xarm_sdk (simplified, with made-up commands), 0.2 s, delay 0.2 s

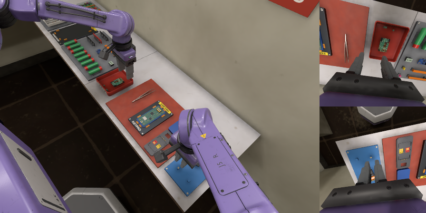R 441 -184 843, 0 1 -100, 9 100 1, 15. L 548 224 865, 0 0 -100, 9 100 0, 50. Base. Camera 215 -264 1406, 46 39 -80, 71 -70 6
right.set_servo_cartesian([441.2, -183.7, 842.7, 179.6, 0.1, 174.6])
right.set_gripper_position(137)
left.set_servo_cartesian([547.8, 223.9, 864.7, -180.0, 0.0, 174.9])
left.set_gripper_position(453)
base.move(0.0, 0.0, 0.0)

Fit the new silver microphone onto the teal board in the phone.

right.set_servo_cartesian([439.6, -188.6, 837.0, 180.0, -0.1, 174.6])
left.set_servo_cartesian([548.1, 224.3, 864.3, -179.9, 0.0, 174.9])
base.move(-0.1, 0.0, 0.0)
